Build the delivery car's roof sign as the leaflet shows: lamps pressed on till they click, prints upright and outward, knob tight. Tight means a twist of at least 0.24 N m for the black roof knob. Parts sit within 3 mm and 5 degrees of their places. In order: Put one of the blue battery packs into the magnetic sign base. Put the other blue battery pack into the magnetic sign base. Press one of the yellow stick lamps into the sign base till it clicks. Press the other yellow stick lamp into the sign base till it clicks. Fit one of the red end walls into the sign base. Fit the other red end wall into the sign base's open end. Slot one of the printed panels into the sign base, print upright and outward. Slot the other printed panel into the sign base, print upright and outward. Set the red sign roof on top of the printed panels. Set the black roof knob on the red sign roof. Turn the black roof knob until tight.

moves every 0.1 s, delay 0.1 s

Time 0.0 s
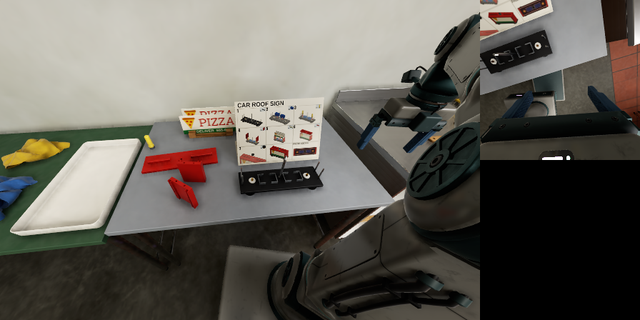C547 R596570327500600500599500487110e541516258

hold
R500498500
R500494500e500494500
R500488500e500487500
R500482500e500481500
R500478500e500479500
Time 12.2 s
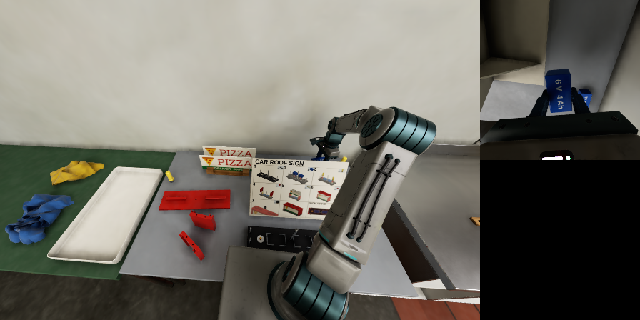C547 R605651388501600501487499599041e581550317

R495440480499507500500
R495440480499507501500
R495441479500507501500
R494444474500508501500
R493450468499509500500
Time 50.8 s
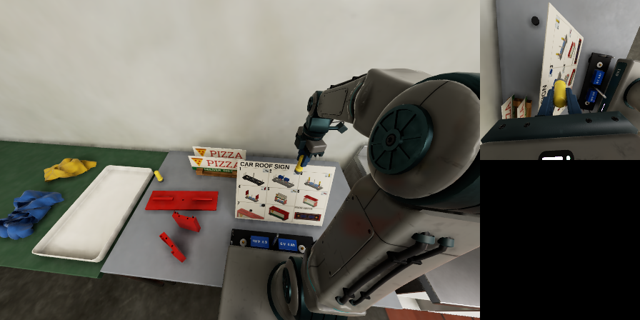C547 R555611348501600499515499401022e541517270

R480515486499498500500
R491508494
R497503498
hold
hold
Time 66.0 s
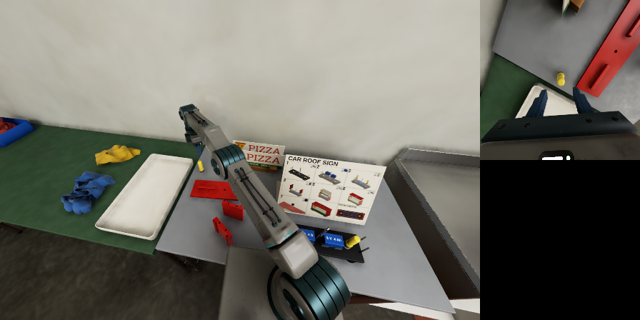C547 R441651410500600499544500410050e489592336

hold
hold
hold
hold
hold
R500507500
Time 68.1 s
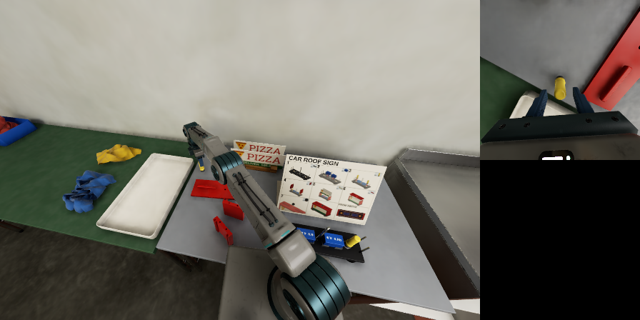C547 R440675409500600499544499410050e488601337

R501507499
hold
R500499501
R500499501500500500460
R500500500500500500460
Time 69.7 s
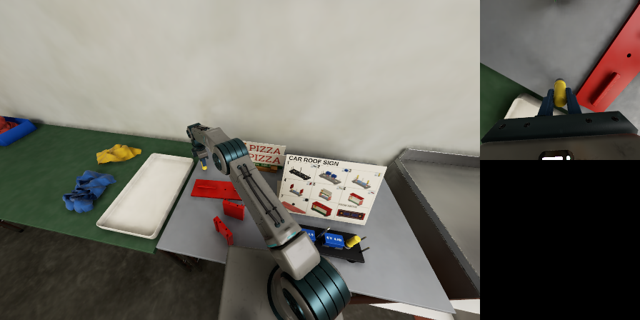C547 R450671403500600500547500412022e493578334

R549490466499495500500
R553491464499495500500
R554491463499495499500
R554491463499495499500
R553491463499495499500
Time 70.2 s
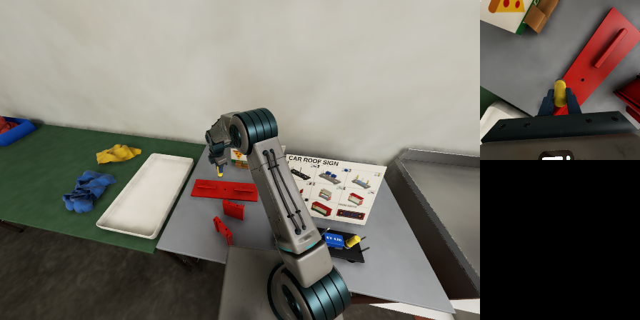C547 R474666386500600500554500416022e506555326

R554491464499495499500e533467480
R554491464499495499500
R554491464499495500500
R553490464499495500500
R553490464499495499500
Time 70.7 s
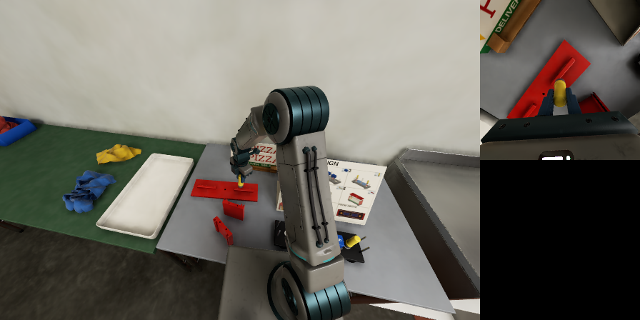C547 R503661366500600500562500421022e523537314

R553491464499495499500
R553491465499495500500
R553491465499495500500
R553491464500495499500
R552491464500495499500
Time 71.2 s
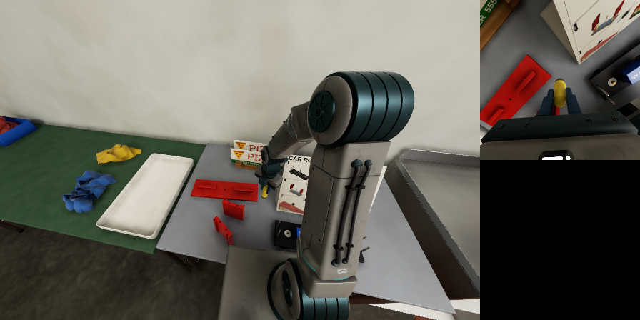C547 R531656347500600499569499428022e537526299

R551491466499495499500
R546492470499496499500
R533494478499497499500
R520496487
R509498495500499500500
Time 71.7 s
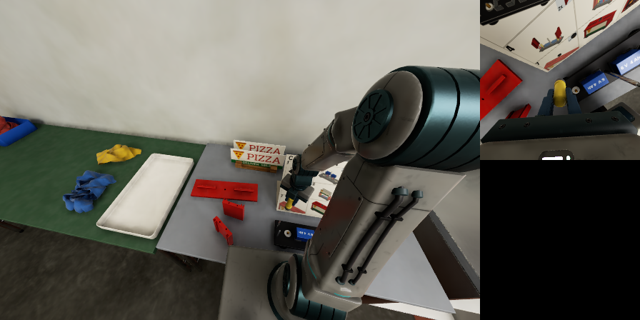C547 R553652331501600499574499433022e545520284

hold
hold
R500500500
B492500501
B478500501
B464500497
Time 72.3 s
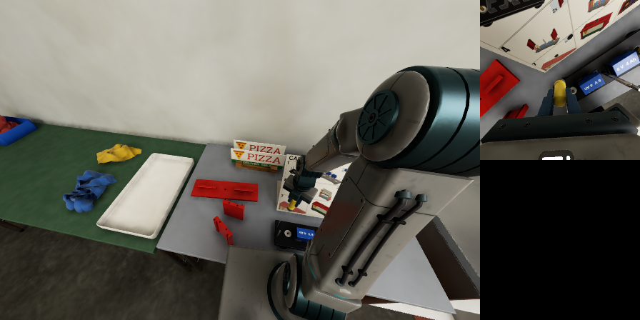C547 R555652330501600499575499434022e545520281

B458501491
R501500500500500500500 B462501490
B474501492
hold
hold
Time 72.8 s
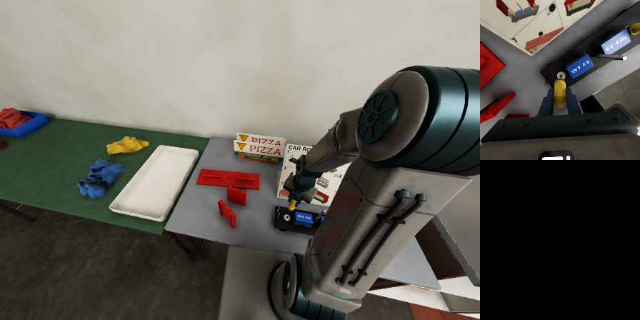C547 R555651331501600499575499434022e546520283

hold
hold
hold
hold
R500500500
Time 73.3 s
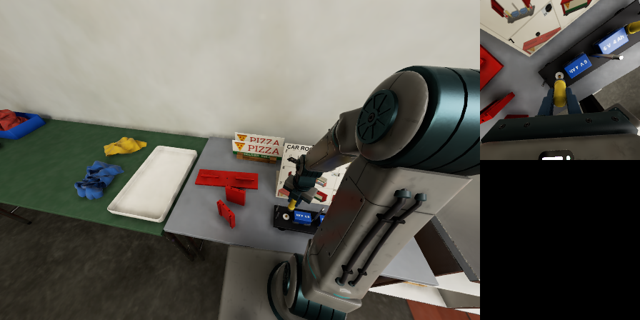C547 R555651331501600499575499434022e546520283

hold
hold
hold
R500507500 B500500500
R500515499
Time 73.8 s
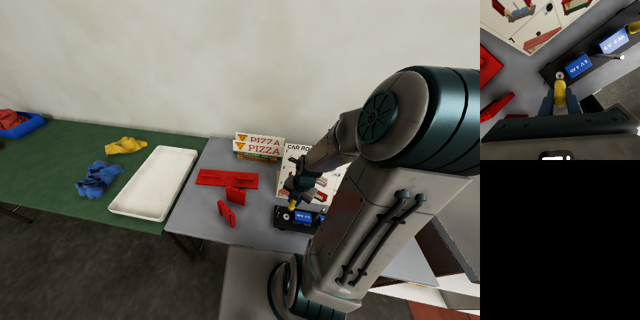C547 R555652330501600499575499434022e545520282

R501525499
R501531498
R500527499
R500518499
R500509499
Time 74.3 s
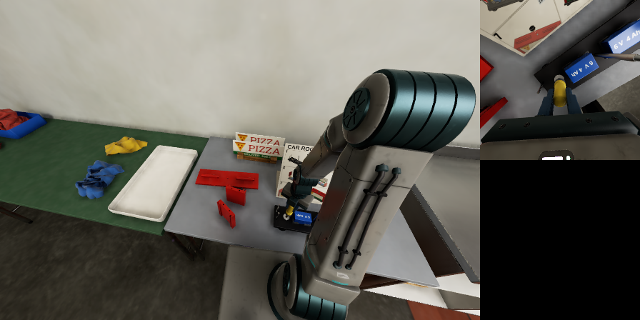C547 R555665330501600499575498434022e549525297

hold
hold
hold
R500501500
R499502501500500501500
R498503501
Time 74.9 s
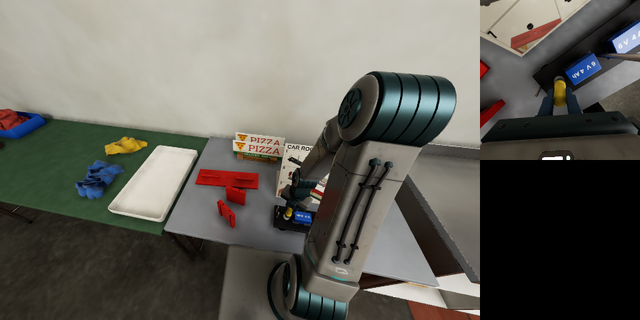C547 R555667330501600499575499434022e549526298

R499504500
R500505500
R500505500
R500505500
R500505500
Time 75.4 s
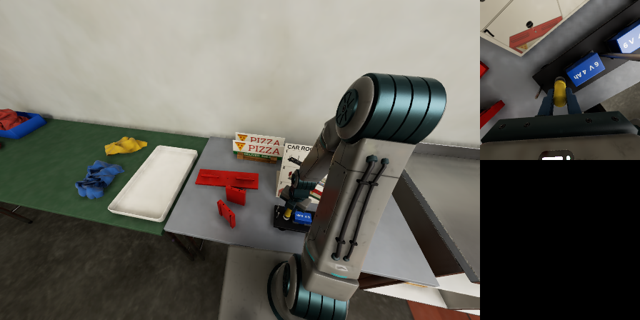C547 R555670330500600499575499434022e550528301

R500505500
R500505500
R500505500
R500506500
R500507500
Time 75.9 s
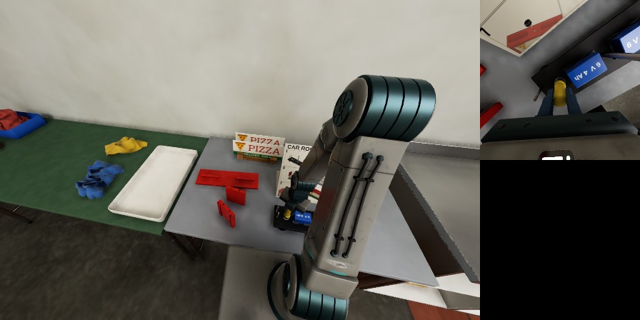C547 R555671330500600499575499434022e550529303

R500500501
hold
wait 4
R500499500
R500498500
hold
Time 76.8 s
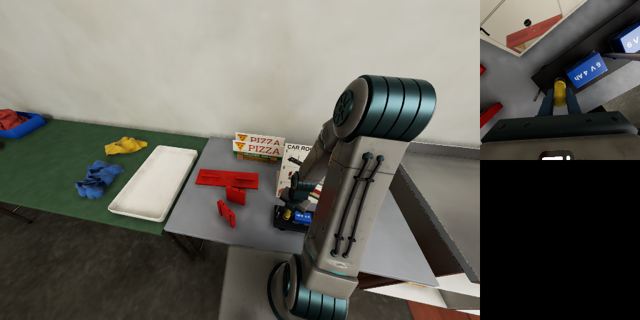C547 R555671330500600499575499434022e550529303

hold
R500500500500500500500
hold
hold
hold
R500500500500500500516
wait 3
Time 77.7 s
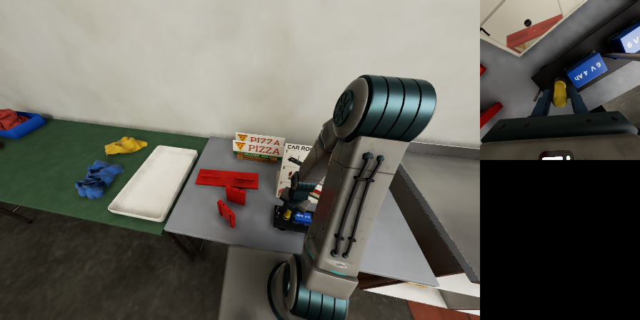C547 R555671330500600499575500434038e550529303

R500495500
R500485500
R499476500500499500500
R496474501500495500500
R488476505500486500500
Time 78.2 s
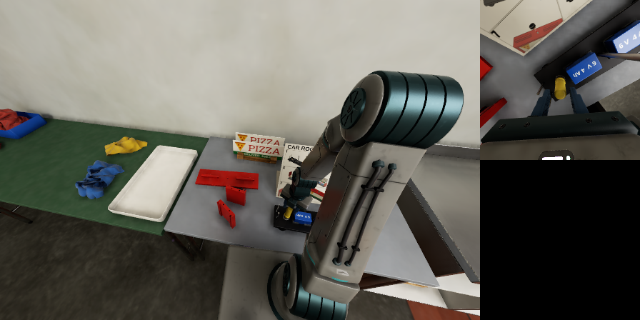C547 R554664330500600499576500435038e549525297

R475480510500473500500
R462485515500462500500
R453492518500456500500
R448497520500453500500
R446499520500452500500
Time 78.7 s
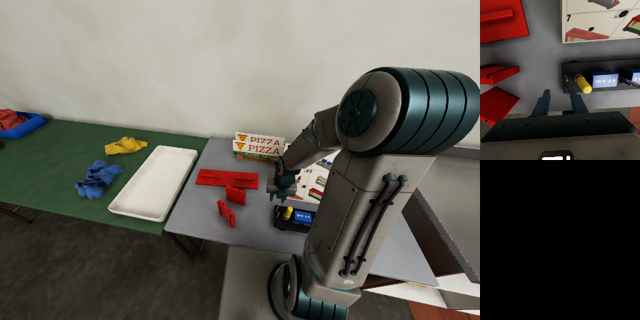C547 R536656337501600499600499491038e544522290

R445499520500452500500
R445499521500453501500
R446499521500453501500
R448499520500454501500
R454499517500459501500
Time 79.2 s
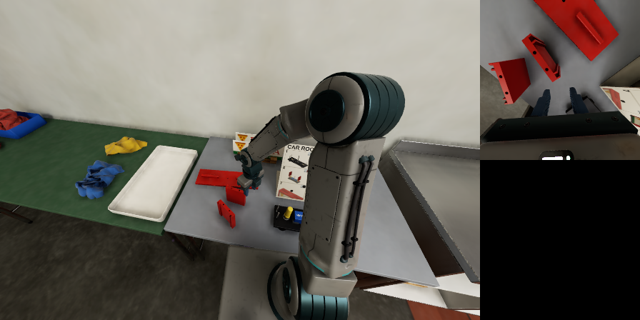C547 R507655348501600500569500572038e539527302

R466500513500470500500
R479500508501481500500
R491500503501491501500
R498499500
hold
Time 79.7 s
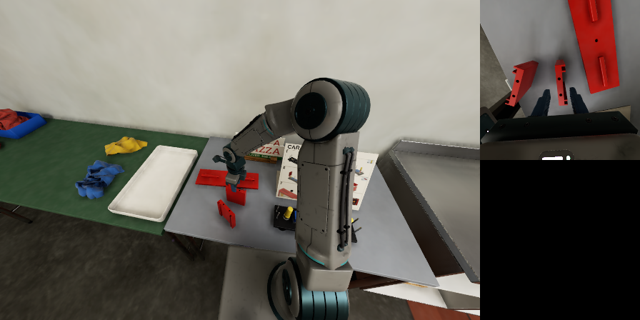C547 R494655353500600500534500594038e536532310

hold
R499509501
R499517501500501499500
R499523501
R499524500
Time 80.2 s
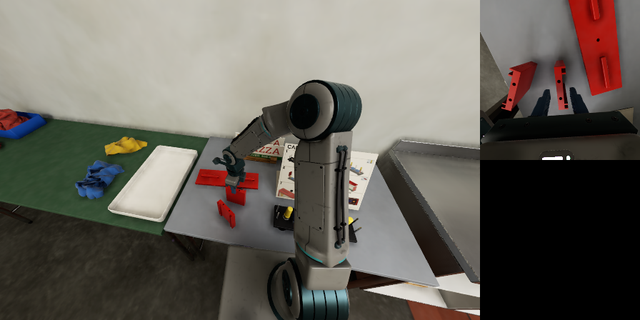C547 R494660354501600500535500594038e535534312

R500520500
R501514500
R500507500
hold
hold
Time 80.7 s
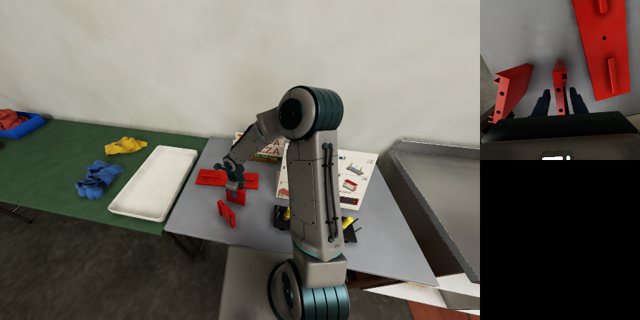C547 R493668354501600500535500594038e532538318

R501500500500500500462
hold
hold
hold
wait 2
R502491499500502500500
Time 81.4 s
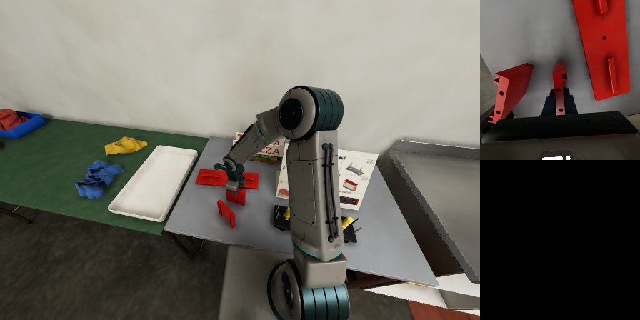C547 R494668354501600500535500594013e532538318

R506482497500506500500
R515470493500516500500
R525462489500526500500
R533458486500533500500
R538460484499536500500
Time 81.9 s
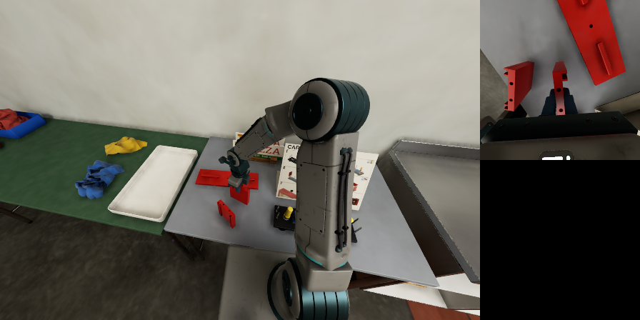C547 R500656351501600500556499583013e536530307

R543466482499538500500
R546474481499538500500
R547482480500537500500
R548490480499535499500
R547497480499533499500
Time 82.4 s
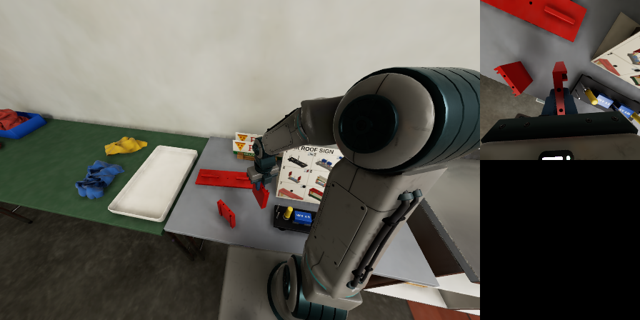C547 R522640341500600500596500529013e540519281

R544502482499530500500
R534504486500522500500
R523503491500514499500
R511502495500507499500
hold
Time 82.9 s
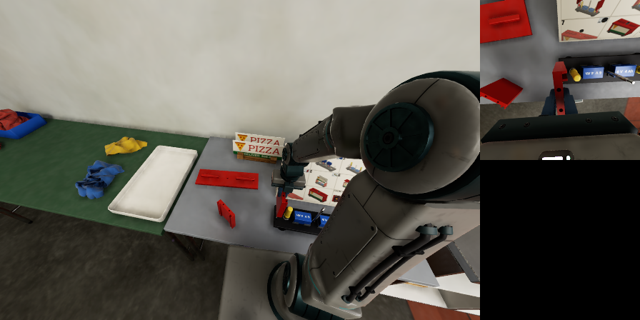C547 R542640333500600499598500481013e541517273

hold
R500499501
hold
R501502500
R501504499
